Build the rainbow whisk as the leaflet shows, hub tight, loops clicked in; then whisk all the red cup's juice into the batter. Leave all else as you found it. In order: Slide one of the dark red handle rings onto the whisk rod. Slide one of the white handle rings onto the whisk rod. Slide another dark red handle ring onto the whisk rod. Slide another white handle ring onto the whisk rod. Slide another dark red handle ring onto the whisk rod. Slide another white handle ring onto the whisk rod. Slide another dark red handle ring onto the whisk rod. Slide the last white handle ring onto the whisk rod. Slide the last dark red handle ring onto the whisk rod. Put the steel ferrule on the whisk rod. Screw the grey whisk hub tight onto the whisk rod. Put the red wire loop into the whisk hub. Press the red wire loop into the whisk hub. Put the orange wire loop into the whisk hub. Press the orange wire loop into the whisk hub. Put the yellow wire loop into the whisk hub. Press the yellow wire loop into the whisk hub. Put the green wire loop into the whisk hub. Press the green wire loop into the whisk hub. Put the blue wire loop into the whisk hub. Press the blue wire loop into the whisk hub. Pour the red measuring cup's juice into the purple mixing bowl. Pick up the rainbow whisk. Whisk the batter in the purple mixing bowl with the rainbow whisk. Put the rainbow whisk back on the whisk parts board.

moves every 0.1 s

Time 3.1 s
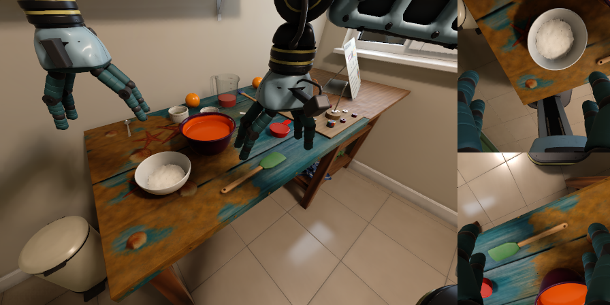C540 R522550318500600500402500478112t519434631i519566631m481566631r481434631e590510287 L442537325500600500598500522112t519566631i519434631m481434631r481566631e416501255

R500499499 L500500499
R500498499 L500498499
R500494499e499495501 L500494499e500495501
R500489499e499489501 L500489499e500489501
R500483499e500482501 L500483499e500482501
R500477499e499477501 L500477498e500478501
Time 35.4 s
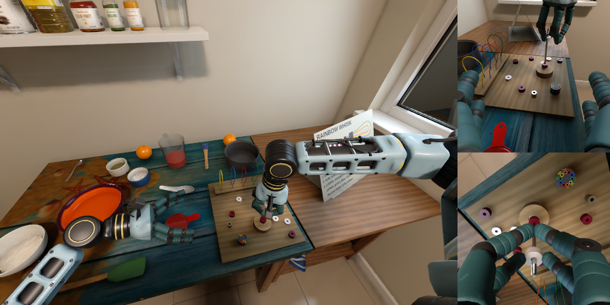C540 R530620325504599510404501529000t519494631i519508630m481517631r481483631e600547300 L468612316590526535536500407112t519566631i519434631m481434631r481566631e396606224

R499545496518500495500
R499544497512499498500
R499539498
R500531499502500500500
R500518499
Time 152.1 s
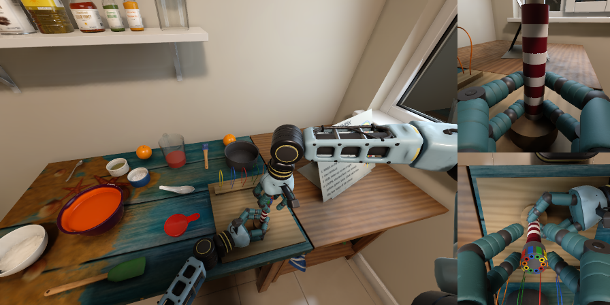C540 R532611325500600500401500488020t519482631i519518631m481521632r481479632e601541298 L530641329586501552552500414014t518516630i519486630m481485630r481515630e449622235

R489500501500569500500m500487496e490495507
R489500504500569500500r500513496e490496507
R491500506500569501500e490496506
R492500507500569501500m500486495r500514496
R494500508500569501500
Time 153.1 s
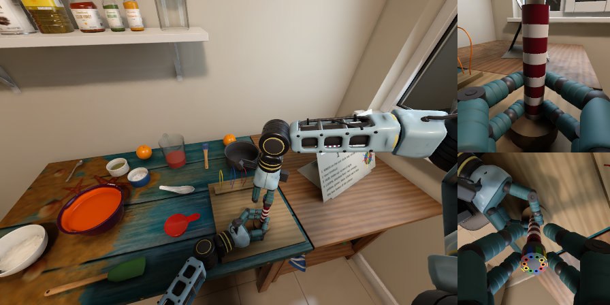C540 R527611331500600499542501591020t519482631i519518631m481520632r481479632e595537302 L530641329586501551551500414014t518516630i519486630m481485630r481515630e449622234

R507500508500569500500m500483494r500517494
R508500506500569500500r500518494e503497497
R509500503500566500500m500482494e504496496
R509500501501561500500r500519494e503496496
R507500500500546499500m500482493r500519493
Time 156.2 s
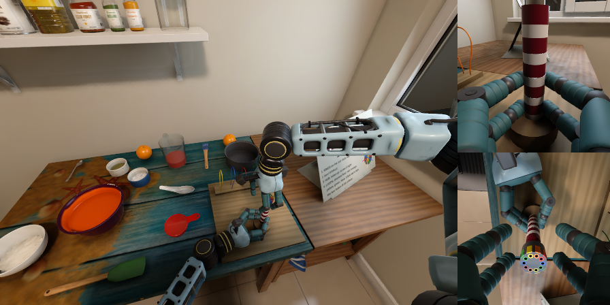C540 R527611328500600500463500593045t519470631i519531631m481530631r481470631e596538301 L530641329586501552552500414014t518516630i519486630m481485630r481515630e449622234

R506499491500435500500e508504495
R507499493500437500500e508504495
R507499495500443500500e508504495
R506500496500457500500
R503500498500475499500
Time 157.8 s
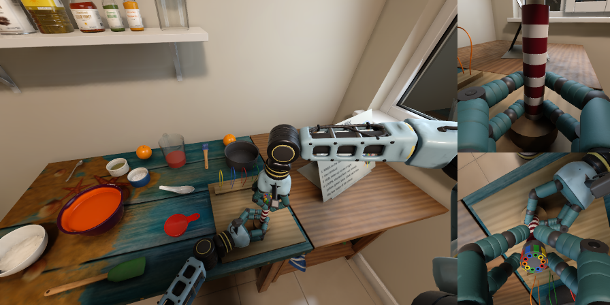C540 R530611325500600500402500521000t519492625i519503624m481520630r481480630e600540299 L530641329586501552552500414014t518516630i519486630m481485630r481515630e449622234

Ri500462463m500448453r500552454
Rt500519488i500473477m500451461r500548462
Rt500514492i500480485m500456470r500543471
Rt500508496i500487491m500462478r500537479
R499501499500502500500t500503499i500494496m500470485r500530486
R497501500500511500500t500497501i500502500m500478491r500521491
R496501500500522500500t500491503i500511504m500487496r500512496
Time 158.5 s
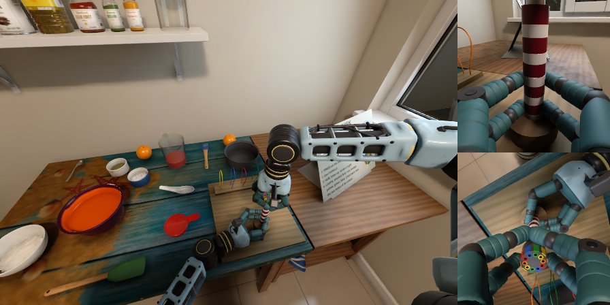C540 R530611325500600500403500524000t519491626i519503623m481520630r481480630e600540299 L530642329586501551552500414014t518515630i519486630m481485630r481515630e449622235

R495501501500531501500t500486505i500519507m500497500r500502500
R494500502500534501500t500493503i500510504m500490497r500510497
R494500502500535500500t500512494i500484491m500469485r500531485e494497504
R495500502500535500500t500530482i500461470m500452465r500548466e494495503 Lt500464477i500550448
R495500503500536500500t500533476i500458459m500447450r500553451e495495503
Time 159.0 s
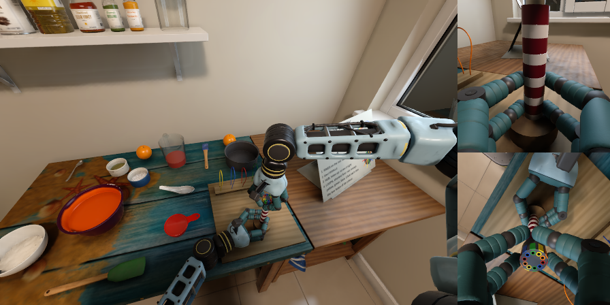C540 R528611326500600500426500568000t519492624i519502622m481519630r481480630e598539300 L530641329586501551551500414014t518516630i519486630m481485630r481515630e449622234

R496500503500535500500t500521485i500472474m500449455r500551455e495497503
R496501503500534500500t500516491i500479484m500454465r500546465e495498503
R497501503500531500500t500510494i500486491m500460473r500541473e496498502
R497501502500522501500t500505498i500493496m500466481r500535481
R498501501t500499500i500501500m500474487r500527487
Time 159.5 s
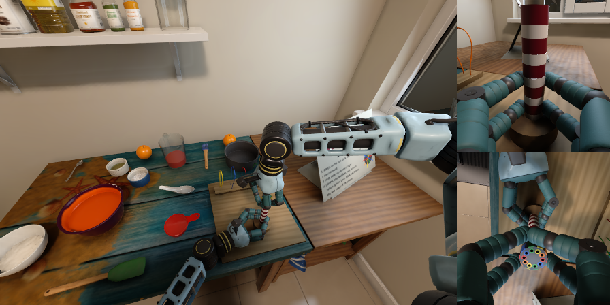C540 R527611328500600500466500594000t519491624i519501621m481518630r481481630e596538301 L530641329586501551551500414014t518515630i519485630m481485630r481515630e449622234

Rt500494503i500509504m500483493r500518493
Rt500488505i500517507m500492498r500509498
Rt500486506i500520508m500499500r500502500
Rt500505498i500494497m500476490r500525489
Rt500526485i500466476m500456470r500545469
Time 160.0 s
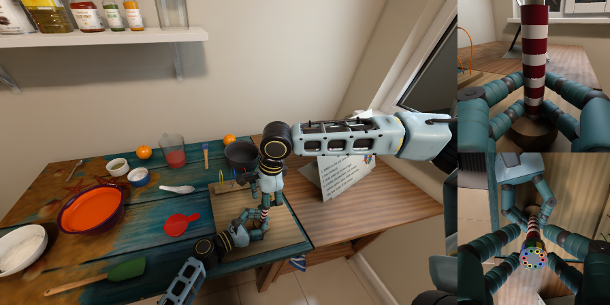C540 R527611328500600500469500595020t519480630i519516628m481520630r481480631e596538301 L530641329586501551551500414014t518515630i519485630m481485630r481515630e449622234

Rt500537473i500455456m500448450r500553450
R499500499t500523482i500469470m500449452r500551452
R499500499500502500500t499517489i500478482m500452460r500548461
R497500500500509500500t499513493i500483490m500468475r500535474 Lt500462471m500550447r500449448
R496500502501517500500t499509497i500489496m500474483r500529482
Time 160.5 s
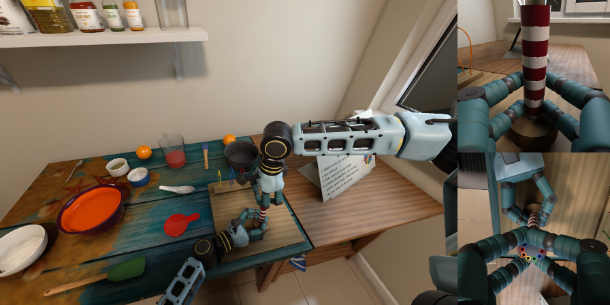C540 R527611328500600499473501596000t519492624i519500619m481509627r481489627e596538301 L529641329586501552552500414013t518515630i519486630m481485630r481515630e448622234

R496500503501523500500i500490497m500475484r500527483
R496500504501525500500i500491497m500476485r500526484
R496501504500525500500t500509496i500493498m500478486r500524486
R496501504500521500500t500507498i500496500m500481489r500521489
R496501503501514500500t500506499i500499502m500484491r500518491
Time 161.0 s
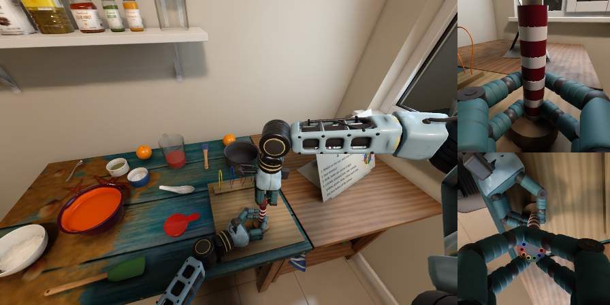C540 R527611330500600499508501600000t519490626i519499620m481510627r481488628e595538302 L529641329585502552552499415013t518514629i519485630m481485630r481515630e448622235

Rt500505499i500501503m500486493r500516492
Rt500504499i500502504m500488494r500514494
Rt500502500i500505505m500491496r500511496
Rt500501500i500508506m500494497r500508497
Rt500500501i500510506m500495497r500507497
Rt500495501i500516508m500502500r500500499
Rt500487503i500526510m500513502r500489502
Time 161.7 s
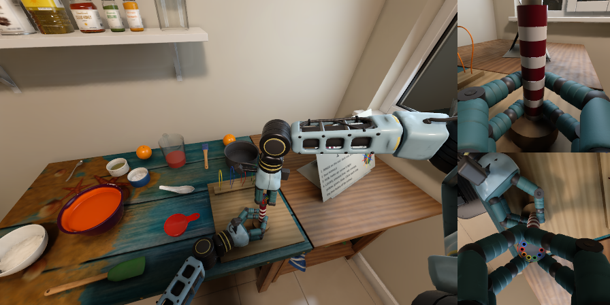C540 R527610330500600500513500599000t519486629i519499621m481512628r481487629e595538302 L529641330585502552552499415013t518514629i519485630m481485630r481515630e448622235

Rt500483503i500531511m500518503r500483503
Rt500487502i500528507m500517502r500484502
Ri500514502m500510501r500488501 L501503498
Rr500494500
Ri500501500r500499500
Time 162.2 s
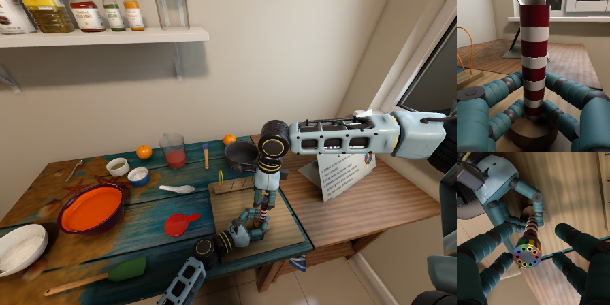C540 R526611330500600500514500599044t519470631i519530631m481530631r481467631e595538302 L530641329585502552552500415013t518515629i519486630m481485630r481515630e449622234

Rr500502500
hold
Lt501463472i500550447
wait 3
Lt499466476i500548453m500549453r500451454
Lt499483492i500528485m500528485r500472485
Lt500501500i500499500m500499500r500501500
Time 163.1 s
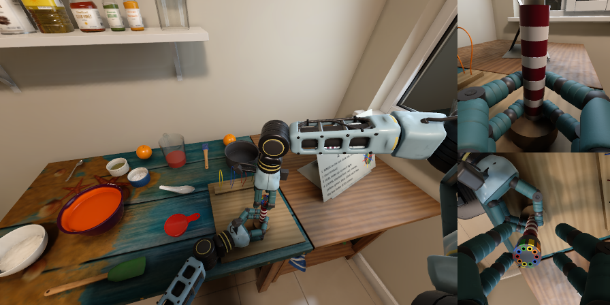C540 R526611330500600500514499599044t519470631i519531631m481530631r481469631e595538302 L530641329585502552552500415013t519515629i519485630m481484631r481515630e449622234

Lt501502500i500497500m500498500r500503500
Lt501503500i500496500m500496500r500504500
Lt500506500i500494500m500494500r500506500
Lt499507501i500493500m500493500r500507501
Lt499504501i500495500m500493500r500508501
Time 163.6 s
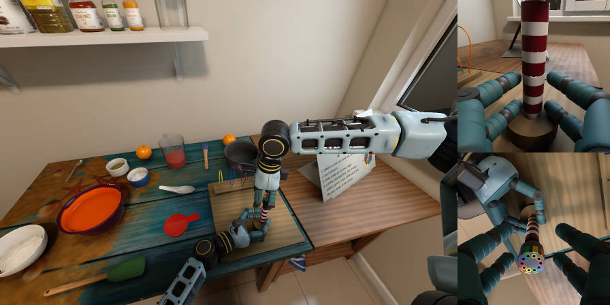C540 R526611330500600500514500599044t519470631i519531631m481530631r481469631e595538302 L530642328586502552552500414028t519522630i519478631m481479631r481521630e449622234

Li500498500m500494500
Lr500505500
hold
Lr500502500
hold
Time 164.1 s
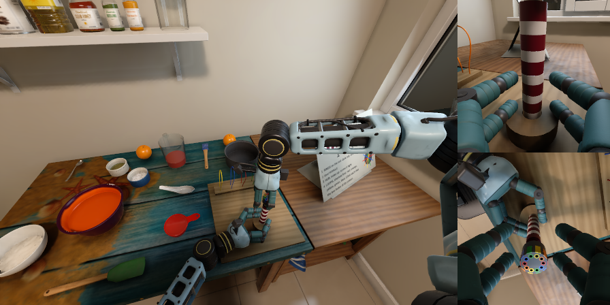C540 R526611330500600500514500599044t519470631i519531631m481530631r481469631e595538301 L530642328586502552552500414031t519524631i519476631m481474631r481527631e449622234

Lm500500501
Lr500499501
Lm500501501
Lr500498500
Lm500501500r500498500
Lr500498500
